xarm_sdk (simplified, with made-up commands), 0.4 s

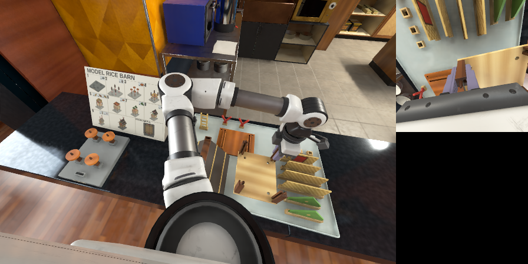R 576 -244 135, 1 0 -100, -99 12 -1, 18. Base. Head 8 52. Camera 244 10 651, 61 9 -79, 14 -99 0
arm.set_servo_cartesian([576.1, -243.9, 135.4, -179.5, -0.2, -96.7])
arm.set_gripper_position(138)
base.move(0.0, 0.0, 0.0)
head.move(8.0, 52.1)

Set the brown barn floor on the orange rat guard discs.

arm.set_servo_cartesian([576.6, -238.7, 199.4, -179.7, 0.0, -96.7])
arm.set_gripper_position(0)
base.move(-0.2, 0.2, 0.0)
